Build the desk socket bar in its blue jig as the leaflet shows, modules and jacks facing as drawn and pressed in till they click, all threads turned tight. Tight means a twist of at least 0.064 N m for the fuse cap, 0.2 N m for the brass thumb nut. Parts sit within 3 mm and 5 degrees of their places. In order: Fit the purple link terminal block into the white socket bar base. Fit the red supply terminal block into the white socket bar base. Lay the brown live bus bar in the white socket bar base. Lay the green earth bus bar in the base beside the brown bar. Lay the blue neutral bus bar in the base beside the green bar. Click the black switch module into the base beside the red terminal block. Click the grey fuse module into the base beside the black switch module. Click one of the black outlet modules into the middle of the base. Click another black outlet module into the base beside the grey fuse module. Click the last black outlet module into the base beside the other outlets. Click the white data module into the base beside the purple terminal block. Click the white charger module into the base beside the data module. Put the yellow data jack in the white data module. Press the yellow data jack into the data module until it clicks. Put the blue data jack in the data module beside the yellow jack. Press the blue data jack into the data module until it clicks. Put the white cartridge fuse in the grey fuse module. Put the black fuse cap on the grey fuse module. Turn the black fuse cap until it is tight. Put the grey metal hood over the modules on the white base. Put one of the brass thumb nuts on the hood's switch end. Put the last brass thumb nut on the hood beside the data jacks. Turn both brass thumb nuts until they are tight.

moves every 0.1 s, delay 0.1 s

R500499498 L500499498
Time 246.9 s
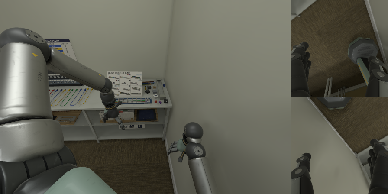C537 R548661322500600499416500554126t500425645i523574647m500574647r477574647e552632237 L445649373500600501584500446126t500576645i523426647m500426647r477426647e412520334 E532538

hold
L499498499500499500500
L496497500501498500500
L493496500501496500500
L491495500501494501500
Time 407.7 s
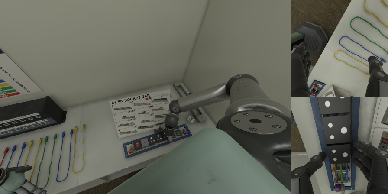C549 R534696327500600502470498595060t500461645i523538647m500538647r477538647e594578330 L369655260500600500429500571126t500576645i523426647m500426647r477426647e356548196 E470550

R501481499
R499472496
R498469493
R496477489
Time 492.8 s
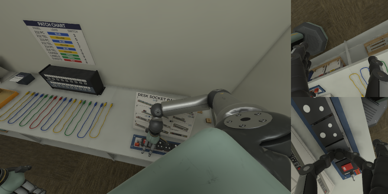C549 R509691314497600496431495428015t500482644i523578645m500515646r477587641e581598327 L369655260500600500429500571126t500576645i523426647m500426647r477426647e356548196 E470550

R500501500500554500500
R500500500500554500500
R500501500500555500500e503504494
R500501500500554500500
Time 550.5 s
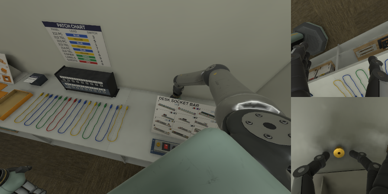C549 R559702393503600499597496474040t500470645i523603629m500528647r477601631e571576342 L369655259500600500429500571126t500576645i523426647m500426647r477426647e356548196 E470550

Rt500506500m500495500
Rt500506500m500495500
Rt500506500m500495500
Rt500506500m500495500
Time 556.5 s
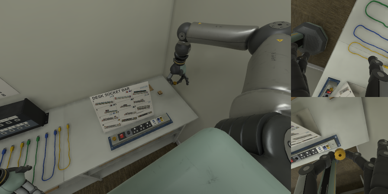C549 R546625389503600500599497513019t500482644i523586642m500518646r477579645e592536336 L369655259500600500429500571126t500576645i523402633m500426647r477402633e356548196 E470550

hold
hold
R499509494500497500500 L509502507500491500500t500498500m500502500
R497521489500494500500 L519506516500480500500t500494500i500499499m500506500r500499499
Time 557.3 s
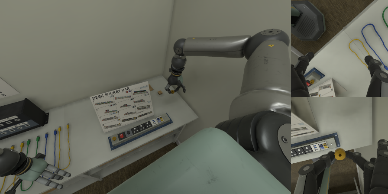C549 R543649378504600501594495534019t500482644i523586642m500518646r477579645e592543336 L388661275501600499401501513106t500563645i523398629m500439647r477398629e356552216 E470550

R493554473501486500500e494523505 L541513533500458499500t500493500m500511500
R492554473501486500500 L541512533500457499500t500494500m500511500
R493550475501486500500 L540512533500458500500t500494500m500511500
R493546477501487500500e489524505 L541513534500457500500t500493499m500511500
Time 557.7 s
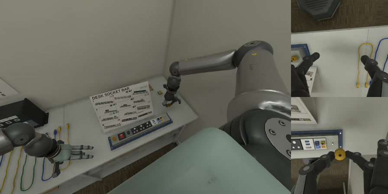C549 R540670369505600503586494551019t500482644i523586642m500518646r477579645e588552339 L404666289502600501409502458089t500557646i523398629m500451647r477398629e362559237 E470550

R495535484500492500500e491523503 L540513534501458499500t500493499m500511500
R498524491500496500500e491516503 L540512533501458499500t500492499m500512500
R499511496e495505502 L540512533501457500500t500492500m500512500
L541513534501457500500t500491500m500512500
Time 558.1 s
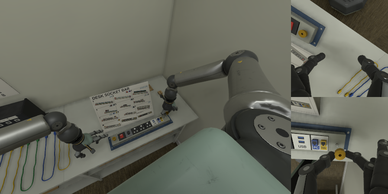C549 R538682364505600503581494558019t500482644i523586642m500518646r477579645e585559340 L421672304502600503452503412068t500549645i523398629m500464647r477398629e374568255 E470550

L540512534501458500500t500491500m500512500
L539513532501458500500t500491500m500505500
L534515527501463500500t500491500m500506500
L527517522502470501500t500490500e533517520
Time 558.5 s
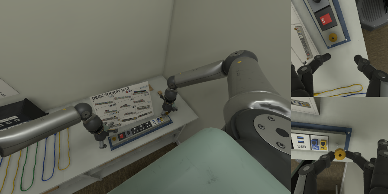C550 R538682364505600503582494558019t500482644i523586642m500518646r477579645e585559340 L438679318500600504511504401049t500540645i523398629m500473647r477398629e389579268 E470550

L515519513502483501500t500488500
R499499498 L506519504501494500500t500488500
L501512500t500497499m500507498
Lt500489497i500502502m500519493r500502502
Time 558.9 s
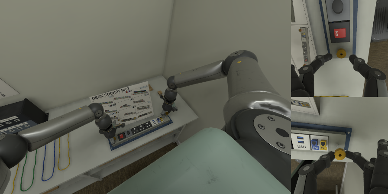C550 R538682364505600503582494558019t500482644i523586642m500518646r477579645e585559340 L442686322498600504527505404034t500529645i523398629m500477647r477398629e396584270 E470550

Lt500498500i500499500m500499500r500499500
L500499498t500496500m500501500
Lt500500501m500489503
hold
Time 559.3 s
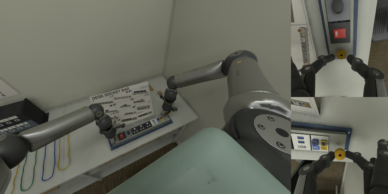C549 R538682364505600503582494558019t500482644i523586642m500518646r477579645e585559340 L443686322498600505527505404026t500525644i523397628m500482645r477397628e396584270 E470550

L498500498
hold
hold
L499499498
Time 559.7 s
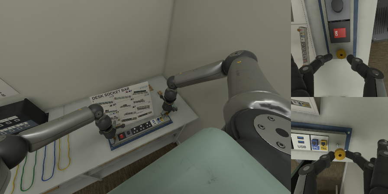C549 R538682364505600503582494558019t500482644i523586642m500518646r477579645e585559340 L442687322498600505527505404031t500525645i523397629m500477646r477397629e396584270 E470550

hold
hold
R498504498500499500500
R497510497
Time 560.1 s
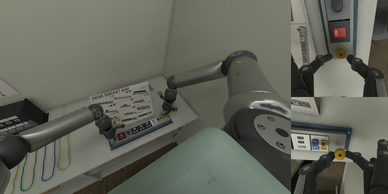C549 R538683364505600503581494558019t500482644i523586642m500518646r477579645e584560340 L442686321498600505527505404031t500525645i523397629m500477646r477397629e396584270 E470550

R498512497
R499512498
R499509499
R499506500
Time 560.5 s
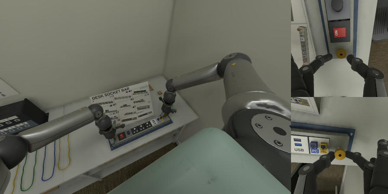C549 R537688364505600503581494558019t500482644i523586642m500518646r477579645e582562341 L442687321498600505527505404031t500525645i523397629m500477646r477397629e396584270 E470550

R500503499
R501502497
R501501498
R500501499
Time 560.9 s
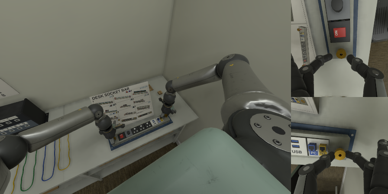C549 R537690364505600503581494558019t500482644i523586642m500518646r477579645e581563341 L442686321498600505527505404031t500525645i523397629m500477646r477397629e396584270 E470550

hold
hold
hold
R500503498
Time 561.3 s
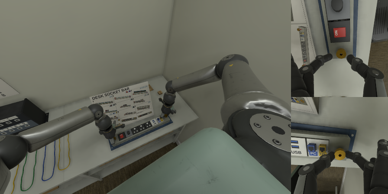C549 R537690364505600503581494558018t500482644i523586642m500518646r477579645e581564341 L442687321498600505527505404031t500525645i523397629m500477646r477397629e396584270 E470550

R500506498
hold
hold
hold
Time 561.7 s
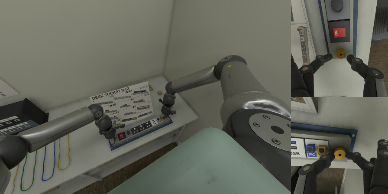C549 R537692364505600503581494558018t500482644i523586642m500518646r477579645e580565341 L442686322498600505527505404031t500525645i523397629m500477646r477397629e396584270 E470550

L499504498
L498509497
L498511497
L499510498
L500506498
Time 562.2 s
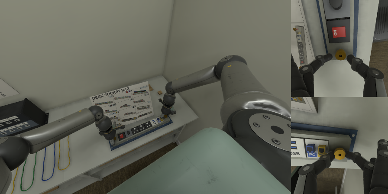C549 R537692364505600503581494558018t500482644i523586642m500518646r477579645e581565341 L441691321498600505527505404031t500525645i523397629m500477646r477397629e397586270 E470550

hold
hold
R499500499500508500500t500518493m500471485r500499500 L499499499t500499500m500501500
R500500499501518500500t500517494m500472487 L499499500500501500500t500495500m500504500
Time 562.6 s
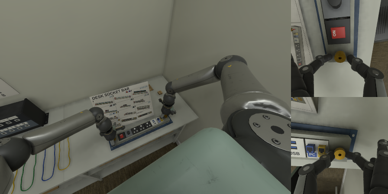C549 R537692364505600503582494557018t500482644i523586642m500518646r477579645e580565341 L442692321498600505526505404031t500525645i523397629m500477646r477397629e397587269 E470550

R499500499501533500500t500516494m500474487 Lm500508500
R499500499500547500500t500515494m500475488 L500499499500502500500m500504500
R499500500500553500500 Lt500501500m500504500
R499500500500554500500m500476489 L500499499501503500500t500499500m500500501
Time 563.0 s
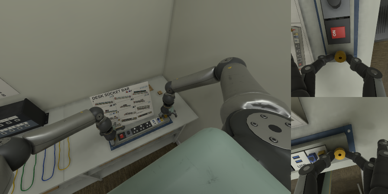C549 R537692364506600501600494505018t500482644i523586642m500518646r477578645e581568340 L441692321498600505524505403023t500523645i523397629m500482646r477397629e397586270 E470550

R500500500500554500500t500514495e499507499 L500499499501508500500t500493498i500502502m500509497r500502502
R500500499500554500500 L500500499500516499500t500487496i500505504m500517493r500505504
R500500500500554500500 L500500499502533499500t500483494i500508507m500523489r500508507e496488504
R500500500500555500500 L500499498504548499500t500489496m500515494
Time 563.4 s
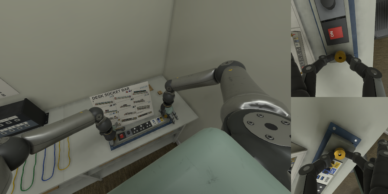C549 R537692364504600497572495431018t500482644i523586642m500518646r477578645e583570339 L442692321500600505505505400020t500522645i523400632m500484646r477400631e396583270 E470550

R500500499500554500500 L500499498505555498500t500491497i500506505m500512496r500506505
R500500499500553500500 L500499498505556497500t500490496i500507505m500515494r500507505e493482503
R501500499500553500500 L500499498504556498500t500489496i500506504m500518493r500506504
R501500499500555500500 L500499498502557499500t500487496m500521491
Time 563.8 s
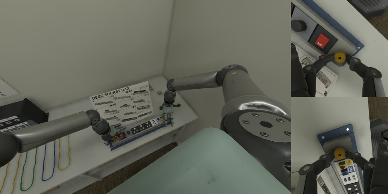C549 R537692364500600495500495400018t500482644i523586642m500518646r477578645e586573336 L442691321509599509432512428020t500521644i523408638m500483646r477408638e393576272 E470550

R501500498499555500500 L500499498500557499500t500486495i500504503m500523489r500504503e513483515
R501500498499554500500 L500499498500557500500i500505503r500505503
R501500498500553500500e505503496 L500499497501556501500e519489516
R501500498500554500500 L500499497501556503500t500487495i500501500r500501500e518496511
